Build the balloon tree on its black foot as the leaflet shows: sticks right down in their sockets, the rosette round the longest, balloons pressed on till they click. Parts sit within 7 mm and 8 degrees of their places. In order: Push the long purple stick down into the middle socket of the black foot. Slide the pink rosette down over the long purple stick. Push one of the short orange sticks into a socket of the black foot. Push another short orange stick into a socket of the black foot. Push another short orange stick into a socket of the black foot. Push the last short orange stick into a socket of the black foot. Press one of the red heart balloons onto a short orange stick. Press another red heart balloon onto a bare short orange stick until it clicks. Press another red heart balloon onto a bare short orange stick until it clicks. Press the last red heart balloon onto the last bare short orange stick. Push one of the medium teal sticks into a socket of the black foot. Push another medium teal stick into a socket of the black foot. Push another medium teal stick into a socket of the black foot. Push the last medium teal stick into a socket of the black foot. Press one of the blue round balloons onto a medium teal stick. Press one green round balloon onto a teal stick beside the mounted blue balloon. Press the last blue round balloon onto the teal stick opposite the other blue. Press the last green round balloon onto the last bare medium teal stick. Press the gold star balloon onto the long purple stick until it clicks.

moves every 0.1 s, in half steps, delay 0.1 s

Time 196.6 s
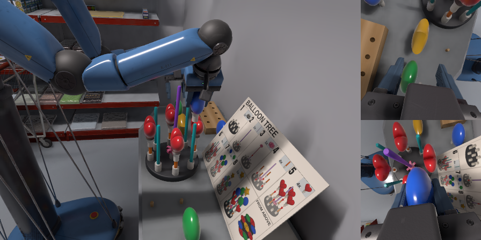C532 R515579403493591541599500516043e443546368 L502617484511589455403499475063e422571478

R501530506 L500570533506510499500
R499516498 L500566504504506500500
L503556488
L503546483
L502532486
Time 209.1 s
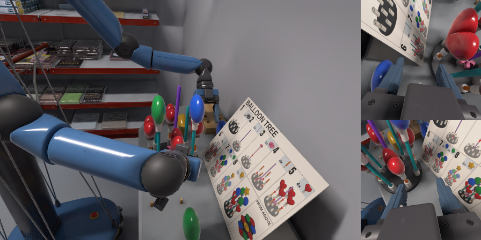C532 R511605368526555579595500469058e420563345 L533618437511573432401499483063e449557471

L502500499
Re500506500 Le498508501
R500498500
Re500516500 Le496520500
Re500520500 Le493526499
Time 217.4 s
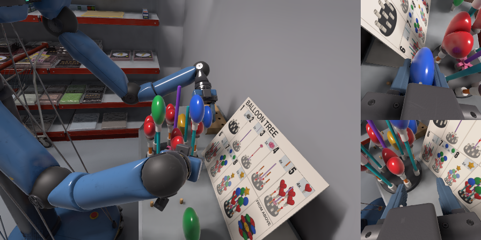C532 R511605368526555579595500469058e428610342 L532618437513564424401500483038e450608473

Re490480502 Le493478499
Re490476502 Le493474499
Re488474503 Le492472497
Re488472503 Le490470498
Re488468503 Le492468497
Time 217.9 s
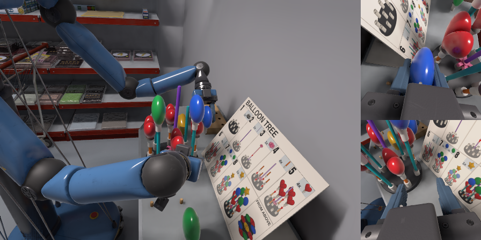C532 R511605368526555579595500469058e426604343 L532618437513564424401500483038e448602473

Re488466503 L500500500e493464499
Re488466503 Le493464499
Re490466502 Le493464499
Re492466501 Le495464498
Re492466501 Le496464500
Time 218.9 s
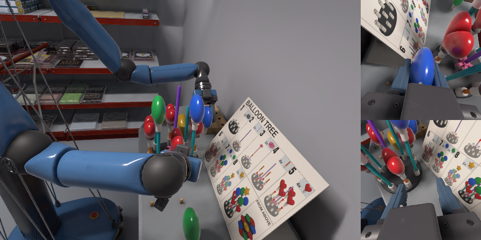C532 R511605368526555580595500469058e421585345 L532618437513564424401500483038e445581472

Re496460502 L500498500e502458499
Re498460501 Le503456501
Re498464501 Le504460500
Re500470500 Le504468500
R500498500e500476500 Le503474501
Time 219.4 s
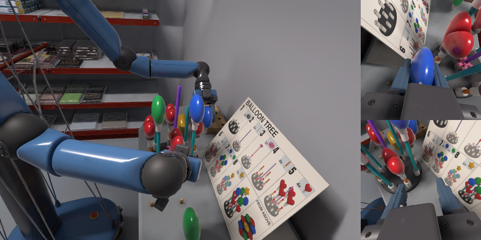C532 R511605368526555580595500469058e420574345 L532618437513564424401500483038e446570472

Re500480500 Le503478501
Re500484500 Le503482501
L498498501
Re500492500 Le500492500
hold
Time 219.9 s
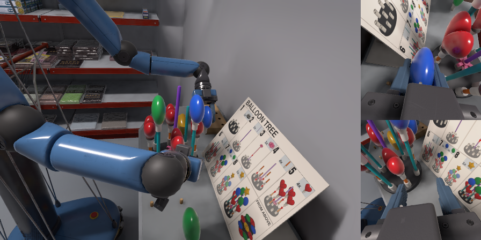C532 R511605368526555579595500469058e420569345 L532618437513564424401500483038e447564472

hold
L500498500500500500497
hold
hold
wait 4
L492480506
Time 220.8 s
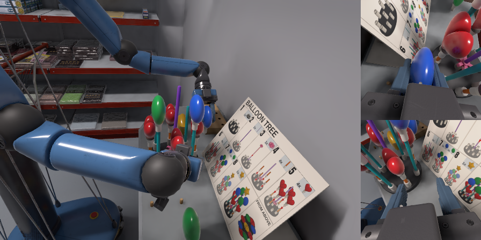C532 R511605368526555579595500469058e420568345 L532618438513564424401500483037e447563472

L483456512
L470432516
L458416515
L447408509500498500500
L437410498
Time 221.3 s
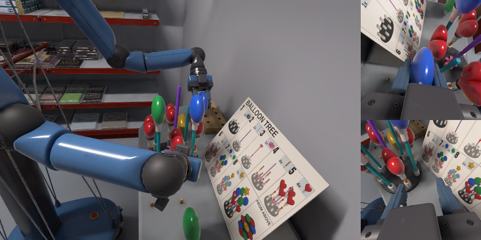C532 R511605368526555579595500469058e420568345 L525602441513565425402500483037e440568473

L427420485
R499498498 L420432473
L415442462
L414448456498504501500
L412454452
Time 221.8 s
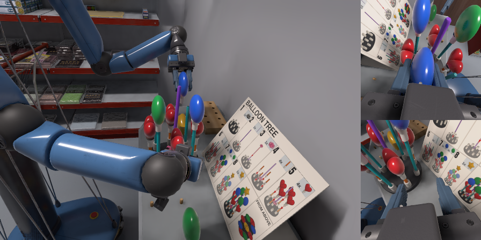C532 R511605367526555579595500469058e420568345 L504583435514565425402500482037e425576470

L411462450
L423480456
L438498465
L461520478
L485534491
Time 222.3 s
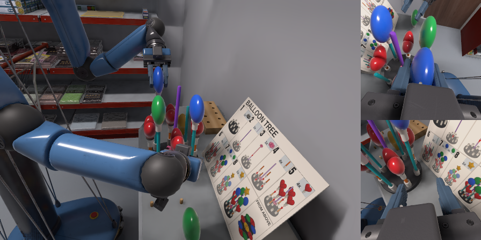C532 R511605367526555579595500469058e420568345 L484577425513564425401500483038e409580467

L497526499
L500510500
hold
hold
L498502501
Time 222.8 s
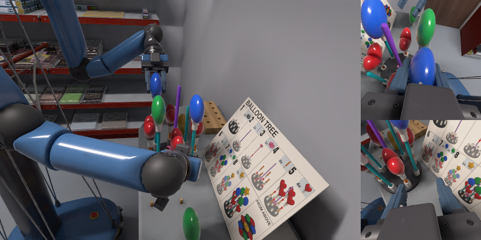C532 R511605368526555579595500469058e420568345 L483582425513564424401500483042e404581466

L497504503
L497510503
L498514501
L500516500
L500518500
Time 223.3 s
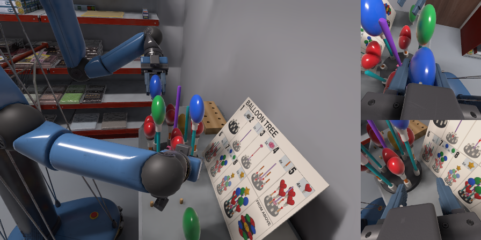C532 R511605367526555579595500469058e420568345 L482584425513564424401500483042e403581466

L499518498
L499516498
L500516500
L500516500
L498518501
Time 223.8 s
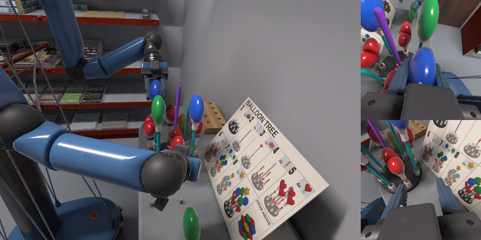C532 R511605367526555579595500469058e420568345 L483588425513564424401501483043e401581466

L500524500
L502530499
L501532497
L503518497
L504502498
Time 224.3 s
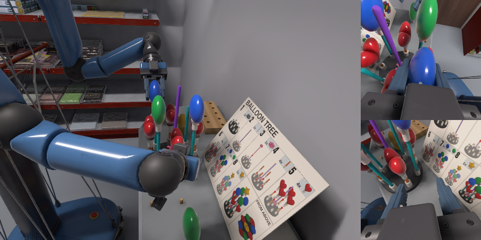C532 R510604367527555579595499469058e420568345 L482589425514564424401502483043e401581466

L504498498
R503500501 L501498497
hold
hold
hold
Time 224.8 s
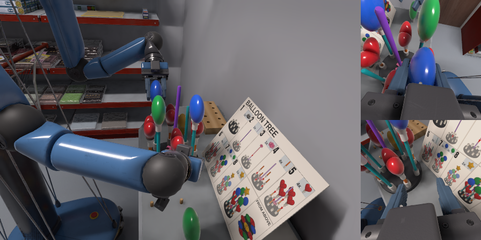C532 R512605368526555579595500469058e420569345 L483589425513564425401500483043e401581466

hold
R502500499500500500505 L500500500499500503520
hold
R500500500
hold
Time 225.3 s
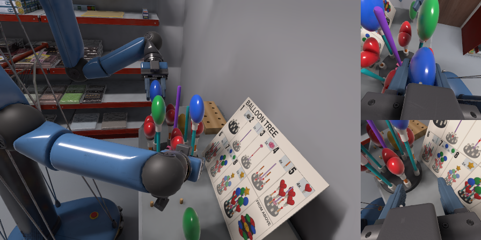C532 R512605367526555579595500469063e420568345 L483589425513564425401500483043e401581466

hold
hold
R499502498496498502500 L499492507
R500506491491496504500 L498482521
R501512484485492505500 L495478537
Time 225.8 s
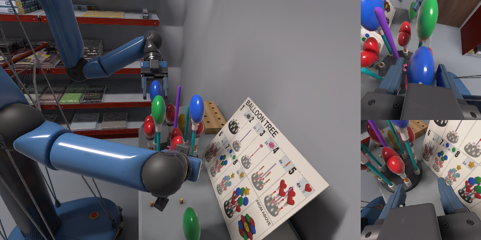C532 R511605367525557579595500470063e420568345 L482587426513564424401500483063e401581466

R501516478478488505500 L493480552
R501520473472486506500 L494498564
R502520471469486505500 L496528574497500499500
R501522469468484506500 L506554576496500500500
R503522468468484506500 L523568571496500500500
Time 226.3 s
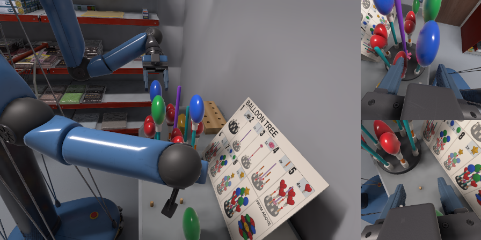C532 R511610360513574565598500481063e427564344 L482589443513563423401500483063e402581468

R503520468469484503500 L539574566497500499500
R503520468468484502500 L548576562497500499500
R505520467468484502500 L552576557
R504522465468486502500 L553576555499500498500
R504520465467486500500 L552578551497500499500
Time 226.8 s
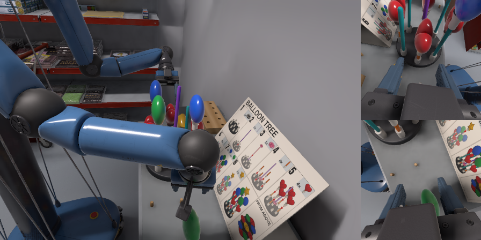C532 R512616351501591541600500496063e433559345 L494609459513560421401500484063e411579473

R502520466469484499500 L552580547
R504520465468484497500 L548584533500498500500
R504524465468484497500 L539586513499498498500
R504534465470486496500 L527578492499500498500
R504546465473488495500 L517560470
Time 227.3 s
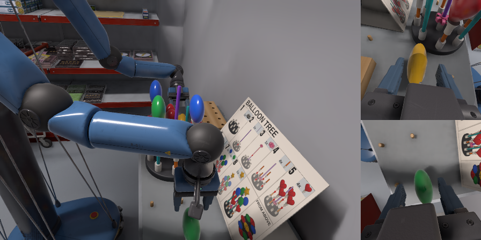C532 R513623341498599512599501511063e435558348 L506632467513557419401500484063e429573483

R504556474480490496500 L510544460
R500556487 L507532462
R499550494497500499500 L505520472
R501544497
R500530500
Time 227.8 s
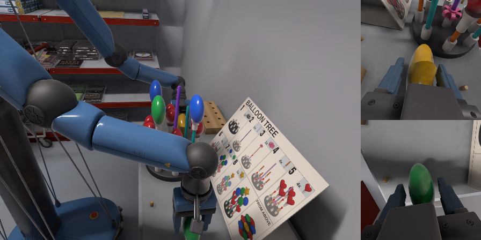C532 R513637336499600500599500516063e438556349 L509641459513557419401500484063e435570482

R501512502
hold
R498498501
hold
hold
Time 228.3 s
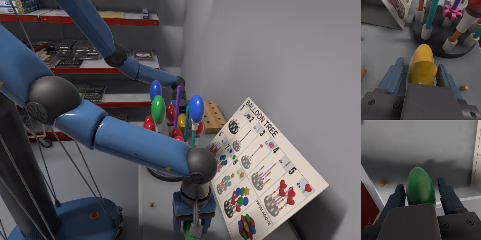C532 R514640337500600500599500516063e439554349 L509641459513558419401500484063e435570481

R500500500500500500473
hold
hold
hold
hold
hold
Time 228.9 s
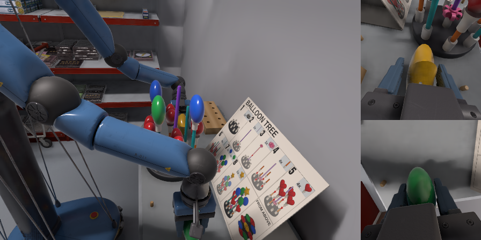C532 R513640337500600500599500516044e439554349 L509641459513558419401500484063e435570481

hold
hold
R498490501
R500472500
R502454504
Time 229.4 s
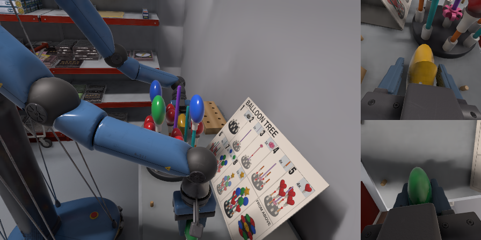C532 R513639337500600500599500516037e439555349 L509641459513558419401500484063e435570481

R504440509
R508432527
R518426549
R525424565
R528428575
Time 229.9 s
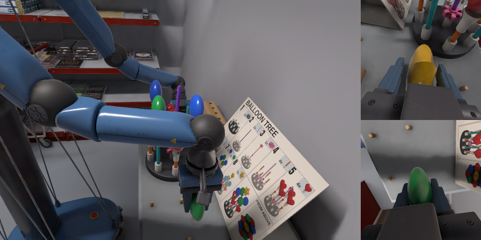C532 R516623342500600500599500516038e437557352 L509641459513558419401500484063e435570481

R527432578
R529432579
R527434578
R527434578
R528434580
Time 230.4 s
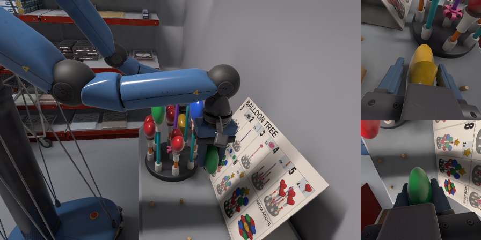C532 R525602365500600500599500516038e444549361 L509641459513558419401500484063e435570481

R528434580
R526436581
R524436581
R518436584
R508440586
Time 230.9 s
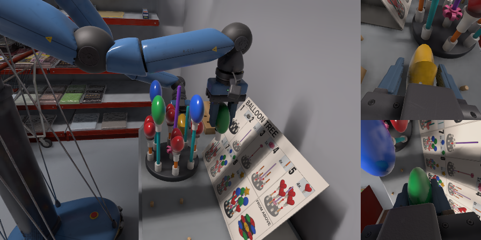C532 R532586385500600500599500516038e454535372 L509641459513558419401500484063e435570481

R495448590
R481456594
R466468595
R454482591
R443496587
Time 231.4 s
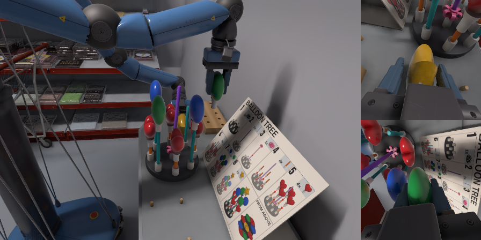C532 R529573413500600500599500516038e455525386 L509641459513558419401500484063e435570481

R433508579
R432520568
R439536554
R457544535
R479546516
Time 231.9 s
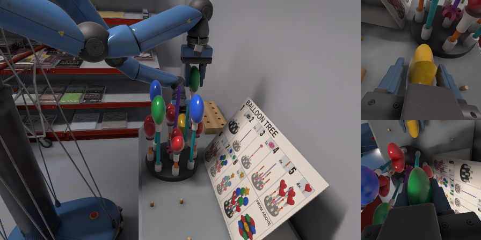C532 R514577431500600500599500516038e445536395 L509641459513558419401500484063e435570481

R494536505
R498518501
hold
R500498500500500500504
hold
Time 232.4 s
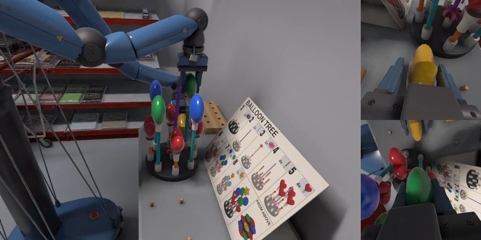C532 R512584434500600500599500516041e442540396 L509641459513558419401500484063e435570481

R499498498500500500504
hold
R500500500
hold
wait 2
R497502499
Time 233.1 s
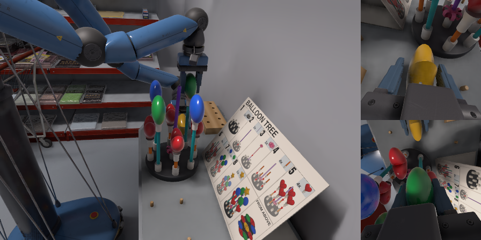C532 R512584434500600500599500516042e443540396 L509641459513558419401500484063e435570481

R496506500
R497510499
R500514500
R500516500
R500516500
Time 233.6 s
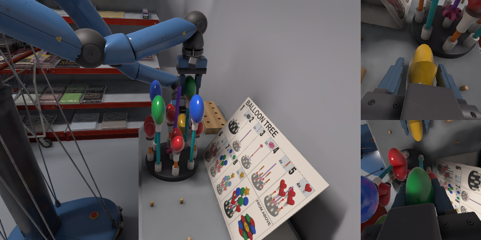C532 R511587434500600500599500516042e442540396 L509641459513558419401500484063e435570481

R500516500
R503516501
R500518500
R500516500
R502522499
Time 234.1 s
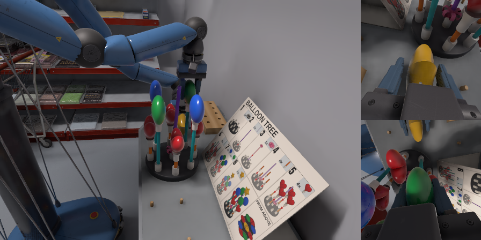C532 R511591434499600500599501516042e442540396 L509641459513558419401500484063e435570481

R502528499
R501536497
R501538497
R501522497
R501506497
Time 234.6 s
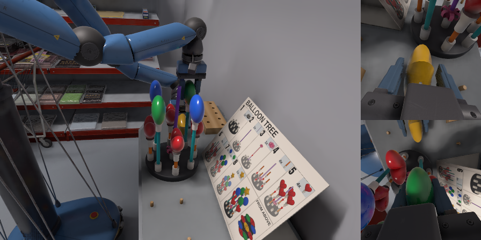C532 R511591434500600501599500516042e442539396 L508641459514558419401500484063e435570481

R501502497
hold
R499502498
R499502498
hold
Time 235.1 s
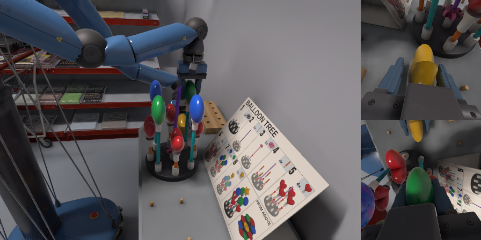C532 R511591434499600501599501516042e442541396 L509641459513558419401500484063e435570481

R502502499499500498516 L500500500500500500475
hold
hold
hold
hold
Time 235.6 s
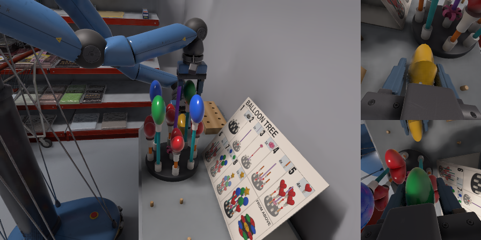C532 R512591434499600500599501516058e442541396 L509641459513558419401500484047e435570481

hold
R498496501 L500496500
R500482500 L500482500
R500464500 L500464500
R499450498503500501500 L497448499500500500496
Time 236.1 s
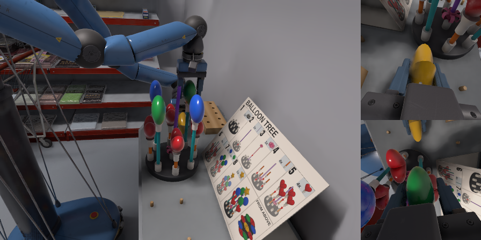C532 R511590434500600500599500516058e442541396 L509640459513558419401500484041e434570481

R498442496507502501500 L496434500
R504438489514504502500 L491416500498500501500
R511438482521508503500 L485400500
R524452467528510505500 L480394500
R530470451531512506500 L479396497497500499500
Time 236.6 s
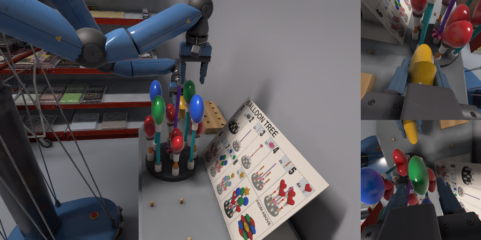C532 R513574432499599510599500513058e444539392 L507620459514558420401500483043e425575478

R526488431530516504500 L475398489
R517500416528516503500 L470400478498500501500
R504514408522512501500 L468404464
R495524406515510500500 L469408451
R496532405509508500500 L480414441
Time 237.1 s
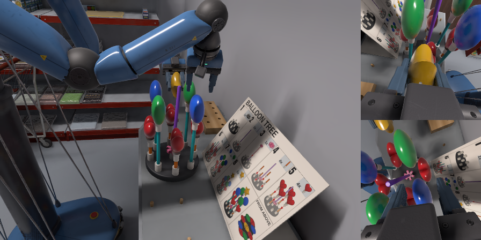C532 R517572410500593538600500499058e445547375 L499590454514558420402500482044e418577475

R503540406503506501500 L492418433
R504552412498504501500 L503422428
R502562418 L510424425
R494568424496502500500 L514426425
R485570428 L518430424
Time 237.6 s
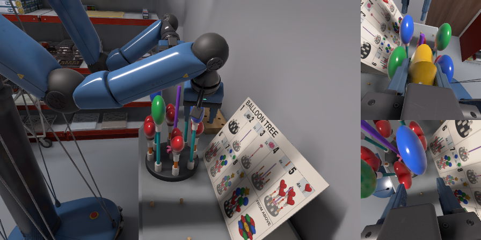C532 R517586385502592539600500495058e440555362 L498568435514557419402500483044e421577471

R481574429496504500500 L519434421500502500500
R478574433 L520440423
R478574437497502499500 L520458432
R482570440496502500500 L516482444
R485556452496502500500 L509510467
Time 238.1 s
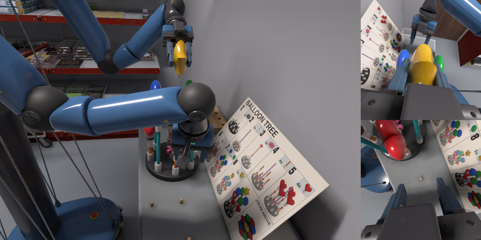C532 R511604369503593537600500493058e431562354 L502554416513558419401500484044e434572465

R490538467497502499500 L505528487
R493520485 L499522498
L498508501
R500498500
hold
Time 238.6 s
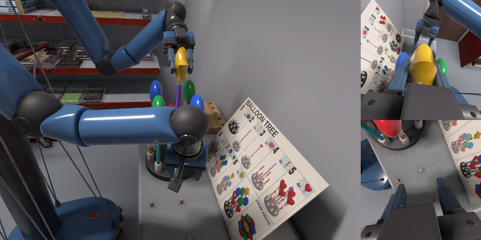C532 R509614361503594535600500491058e428564352 L503558412513557419401500483044e432573463

hold
hold
L498502501
L498506501
L498512501
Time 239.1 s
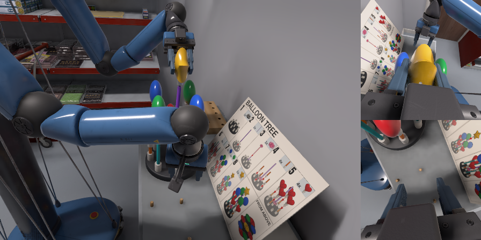C532 R509614361503594535600500491058e428564352 L503558411513557419401500483044e432573463

L498516501
L496516500
L491516500
L485516500
L483516501
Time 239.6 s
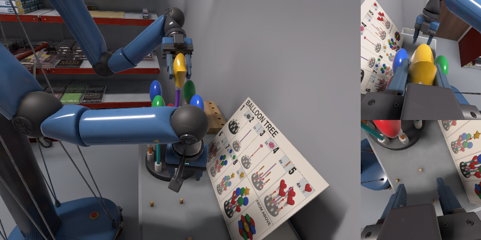C532 R509614361503594535600500491058e428564352 L502563412513557419401499483044e429574463

L489516501
L496516500
L500520500
L502526499
L504532498
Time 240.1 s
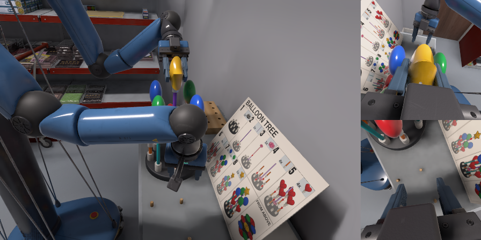C532 R508613361503594535600500491058e428564352 L500565412514557419401501484044e425575464

L504536498
L504520498
L505504498
L507500497
hold
